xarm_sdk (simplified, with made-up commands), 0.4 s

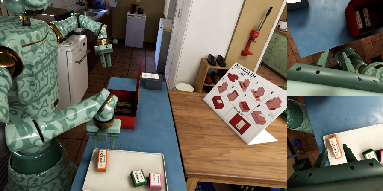R 447 -325 80, 0 14 -99, 100 1 0, 49. L 373 271 158, 24 -26 -94, -51 -85 10, 40. Base. Camera 522 -878 628, 8 86 -50, 99 -2 12
right.set_servo_cartesian([446.5, -324.8, 80.3, -179.9, -7.8, 90.4])
right.set_gripper_position(380)
left.set_servo_cartesian([373.0, 271.4, 157.9, 173.9, -19.7, -29.0])
left.set_gripper_position(310)
base.move(0.0, 0.0, 0.0)

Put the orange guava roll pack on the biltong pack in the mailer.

right.set_servo_cartesian([444.8, -338.9, 59.5, -179.9, -7.2, 95.0])
left.set_servo_cartesian([373.1, 271.4, 157.7, 173.9, -19.7, -29.0])
